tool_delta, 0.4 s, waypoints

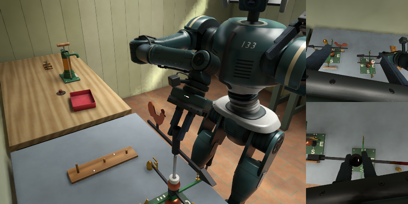R 63 410 531, -38 84 -39, -72 0 69, 22. L 268 158 423, -71 63 -33, -39 4 92, 110. Base. Camera 761, 0 50 87, 100 0 0

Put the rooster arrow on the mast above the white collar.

R471499544500500500489 L500500500 B500500500
